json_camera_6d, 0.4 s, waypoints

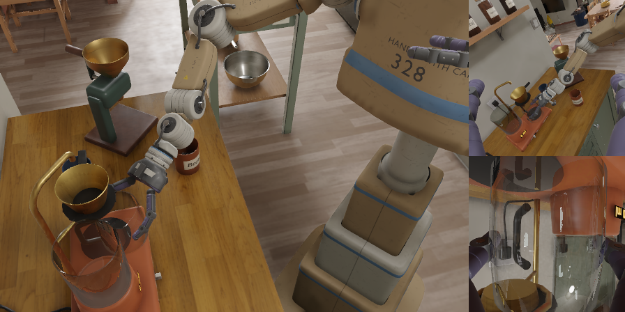R -253 143 928, -51 85 -15, 82 42 -39, 92, tips 0 -54 146, 0 55 147. L 272 -152 587, -83 -30 46, 55 -31 78, 126, tips 0 75 146, 0 -74 147. Camera 897, 0 -67 -75
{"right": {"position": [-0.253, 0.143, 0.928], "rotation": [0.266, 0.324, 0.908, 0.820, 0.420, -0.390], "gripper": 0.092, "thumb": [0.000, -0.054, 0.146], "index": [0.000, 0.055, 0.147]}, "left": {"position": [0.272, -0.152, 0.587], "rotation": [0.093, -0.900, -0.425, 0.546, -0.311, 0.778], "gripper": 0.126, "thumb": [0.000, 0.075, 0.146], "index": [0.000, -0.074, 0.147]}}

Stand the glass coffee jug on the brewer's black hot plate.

{"right": {"position": [-0.298, 0.145, 0.931], "rotation": [0.257, 0.319, 0.912, 0.818, 0.432, -0.381], "gripper": 0.078, "thumb": [0.000, -0.022, 0.143], "index": [0.000, 0.003, 0.136]}, "left": {"position": [0.272, -0.151, 0.587], "rotation": [0.095, -0.900, -0.425, 0.546, -0.310, 0.778], "gripper": 0.126, "thumb": [0.000, 0.075, 0.146], "index": [0.000, -0.074, 0.147]}}
